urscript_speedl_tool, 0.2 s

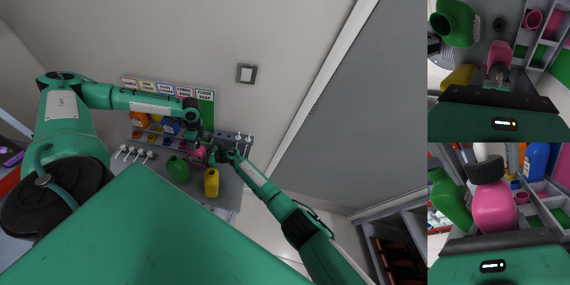R -92 650 460, -91 30 27, 29 1 96, 62. L -87 556 459, 0 100 1, 26 -1 97, 53. Base. Camera 738, 0 76 64, 100 0 0

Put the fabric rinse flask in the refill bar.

speedl(in_tool([0.000, 0.000, 0.000, 0.00, 0.00, 0.00]), a=5) # right
rq_move(122) # right
speedl(in_tool([0.001, -0.002, 0.000, 0.00, 0.00, -0.04]), a=5) # left
rq_move(131) # left
set_base([0.000, 0.000, 0.00])
